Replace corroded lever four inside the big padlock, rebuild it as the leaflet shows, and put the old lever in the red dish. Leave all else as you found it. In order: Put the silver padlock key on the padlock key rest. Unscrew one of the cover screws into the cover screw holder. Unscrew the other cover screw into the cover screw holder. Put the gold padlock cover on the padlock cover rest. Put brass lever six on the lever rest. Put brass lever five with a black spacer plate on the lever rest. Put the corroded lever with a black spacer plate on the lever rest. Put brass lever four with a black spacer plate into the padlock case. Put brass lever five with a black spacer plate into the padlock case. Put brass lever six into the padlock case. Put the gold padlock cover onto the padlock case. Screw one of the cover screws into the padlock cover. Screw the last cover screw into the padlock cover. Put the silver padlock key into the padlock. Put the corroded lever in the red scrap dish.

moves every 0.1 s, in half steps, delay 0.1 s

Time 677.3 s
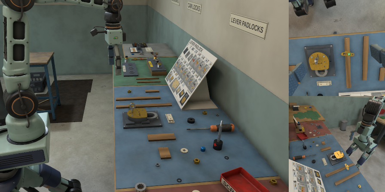C525 R467591516499600500469500595138e398511462

hold
R500496500
R500484500e500484500
R500468500e500466500
R500454500e500458500
R500450500e500458500
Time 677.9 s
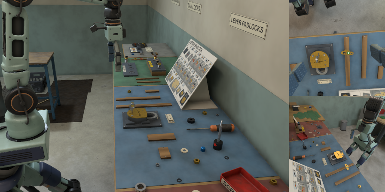C525 R467585516499600500469500595138e398506462

R500452500e500458500
R500458500e500458500
R500460500e500458500
R500460500e500458500
R500460500e500458500
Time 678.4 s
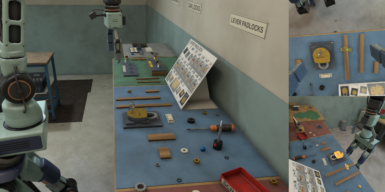C525 R467571516499600500469500595138e398494462

R500464500e500458500
R500474500e501462501
hold
hold
hold
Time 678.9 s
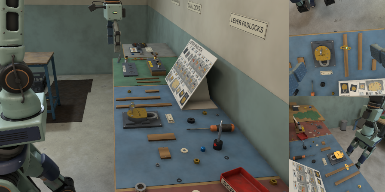C525 R467567516499600500469500595138e398487462

hold
hold
hold
B501503498
B502508495
B503514491
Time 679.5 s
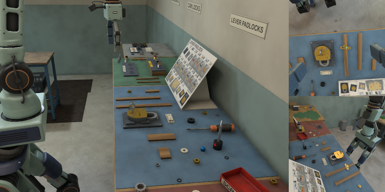C525 R467566517499600500470500595138e398487464

B504520488
B505525485
B506529483
B507532481
B507534480
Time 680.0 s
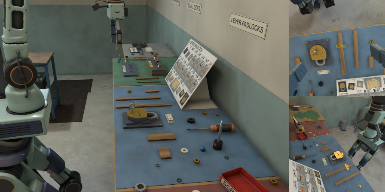C525 R469566526499600500475500597138e397487477

B507535479
B507534479
B507533479
B507532480
B507529482
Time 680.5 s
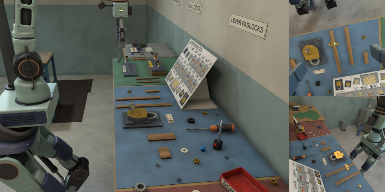C525 R473566537499600500483500599138e397487495

B506525485
B504521487
B503515490
B502510494
hold
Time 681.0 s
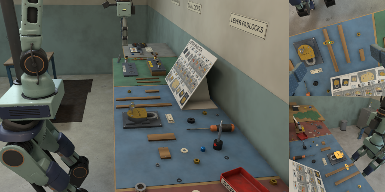C525 R476567544499600500488500599138e398487504

hold
hold
hold
hold
hold
hold
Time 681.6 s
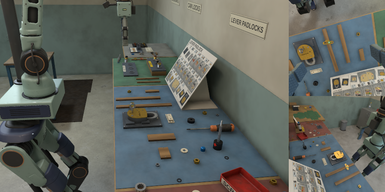C525 R476566544499600500487500599138e398487504

hold
hold
Re506500492
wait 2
Re504500493
hold
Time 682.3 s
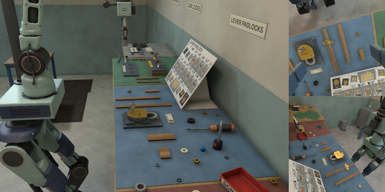C525 R476566544499600500487500599138e399487503

Re506500492
hold
Re507502490
R499502501
Re510502487
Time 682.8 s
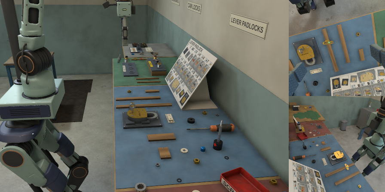C525 R476566544499600500488500599138e400487501

Re512502483
hold
Re516502476
Re520504472
Re522506471
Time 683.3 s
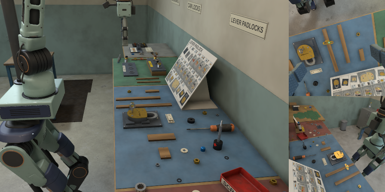C525 R476566544499600500488500599138e403488495

R500502500500498500460e523506469
R503508489503490497460e499500479
R507520473509482494460e469494491
R509528463511476492460e465496484
R511530459513472490460e477502459
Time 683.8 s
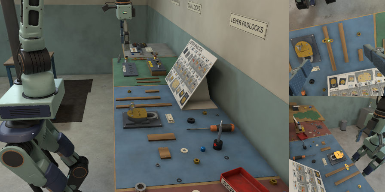C525 R477570539503600506475495597104e401488489

R512530458513470490466e491510428
R512530455514470489500e501518410
R513538448519464488500e504530387
R517548434523454483500
R518554424524448482500
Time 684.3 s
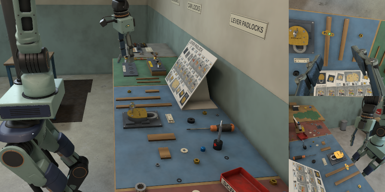C525 R481581525511596525443486581070e401495461

R518556424526446481500
R518560424524446479500
R518562421523446481500
R518566421524446482500
R518568421524446482500
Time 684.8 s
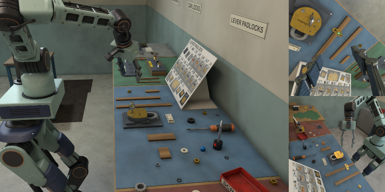C525 R486597504507585553408485537070e404527425

R518570421524446479500
R518568424523448481500
R515560435520454483500
R512548449514464486500e524584488
R506526469506480492500e516548496
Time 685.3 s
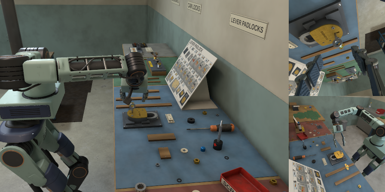C525 R490615485493571570400499491070e410562413

R502508487500492497500e508516500
R500500500e504498501
Re501492501
R500500500500500500500
hold
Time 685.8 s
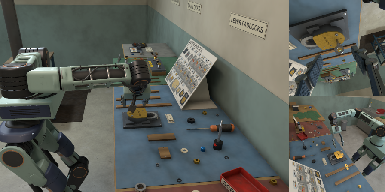C525 R490616484491571570401500487070e411564413

R500500500500500500470
R497508508
R493526524
R490536530501500501500
R491536528
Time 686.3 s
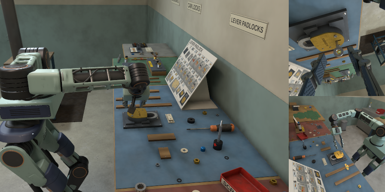C525 R489621488490570570401500487039e411566412

R494530525
R495520521
R497512511
hold
R500500500
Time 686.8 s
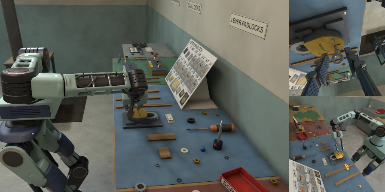C525 R487626492490570570401499487040e412568412

hold
R500500500500500500482
hold
hold
hold
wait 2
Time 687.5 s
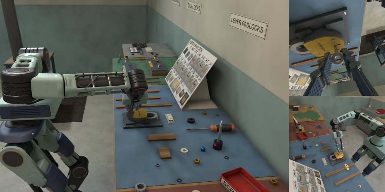C525 R487626492490570570401499487027e412568412

hold
R500488500
R500470500
R500456500e499484501
R500450500
R507454493497500500500
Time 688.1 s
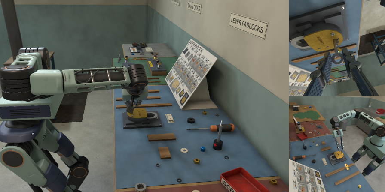C525 R487619492490571570401500487027e411564413

R514464480492500497500
R520478475482500495500
R519490476472502494500
R517498478466504494500
R519500476465504492500
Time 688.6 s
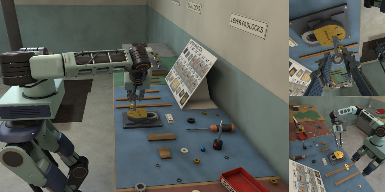C525 R492612487494582558401501488027e413550417

R522500471465502490500e510444524
R523500469466502491500e510450524
R525500468465504492500e512448530
R525502468463504491500
R523500466463502491500
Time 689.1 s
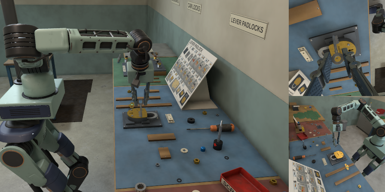C525 R498612478502596527401505490027e417535424

R523498466465502492500
R526500466465504492500
R526500466465504492500
R525498468466502491500e519466537
R525498468465502490500e521470536
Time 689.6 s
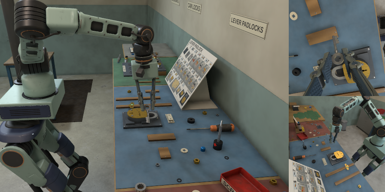C525 R505612469509599494401509490027e422523435

R523500466463502491500
R525500468465502492500
R525500468465504492500
R522500468465504492500
R520502472466502491500
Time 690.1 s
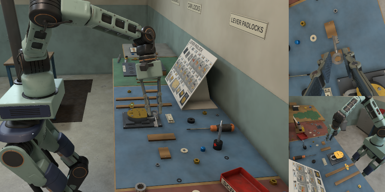C525 R511612459516590461401513489027e430517446

R519506473465502490500e538502533
R517508478465502492500e542510532
R516512479468504492500e546516533
R514524480475502494500e541520522
R513540482489500497500e531528503
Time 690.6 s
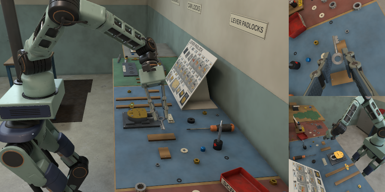C525 R516615453521572434402516487027e441520455

R510556485e527536490
R506572492e530542488
R503576500e531546492
R501572501e528544495
R499556501e521534496
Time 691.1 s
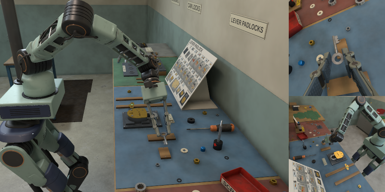C525 R518633450521570432402516486027e450532453

R500534500
R500516500
R500506500
hold
hold
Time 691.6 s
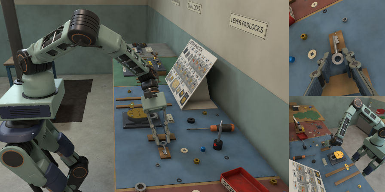C525 R518639450522570432402517486027e451534452

R499500501500500500513
hold
hold
hold
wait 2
R500490500
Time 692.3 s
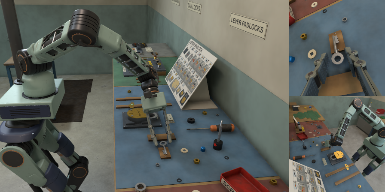C525 R518639450522570432402517486040e451534453

R500476500
R500452500
R499432501503504500500e472460500
R491436508514524495500e472470494
R486454514528548489500e479484490
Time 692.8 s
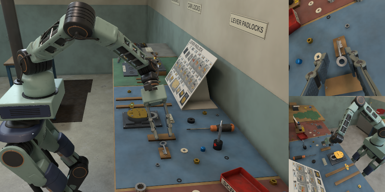C525 R518628451520571433402518490040e446527453

R481478524543568484500e485498481
R476496529551582481500e482508470
R473504532555588480500e475514460
R474502534557592478500e463512450
R474502534555590480500e447508443
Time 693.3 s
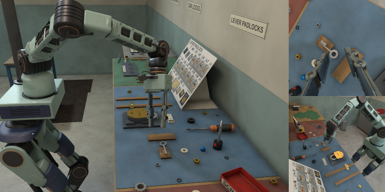C525 R512623458496594466427521565040e439528444

R477502534553592480500e437504444
R477502534536596482500e448488470
R474500534517602489500e466470500
R473502535506604497500e481458524
R474502534503608500500e491454537
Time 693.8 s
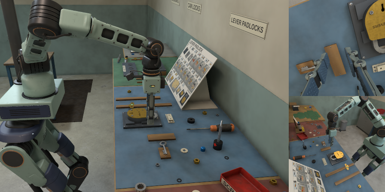C525 R504624469500600500522500598040e427522439

R474500534501608501500e494452542
R474500534500608500500e492452547
R473500532500608500500e492454549
R471500534501608501500e492456552
R474500534501608501500e492460555
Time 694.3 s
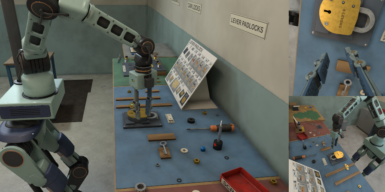C525 R497624477500600500591500540040e425509453

R474500534500608500500e492462555
R474500534500608500500e491464556
R473500532500608500500e491468556
R475502532500608500500e491472554
R478506529501600501500e495472564
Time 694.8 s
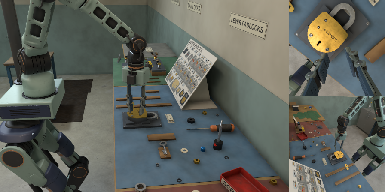C525 R490624486500600500581500442040e423499468

R484514521501570501500e503482555
R490520513500536500500e508494534
R496516504500512500500e508500514
hold
R500500500500500500500
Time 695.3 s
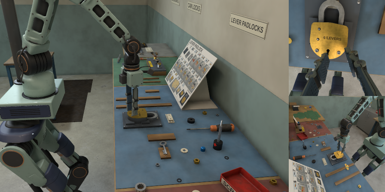C525 R487627490499600500548501412040e424497477

hold
R500502500500500500474
R501512496
R500520492
R500518494e510502507
R500512497e507500513
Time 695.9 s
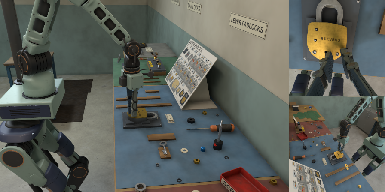C525 R487631489499600501548501412014e426498477

hold
R500502500
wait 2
R500502500
hold
Re500498508
hold
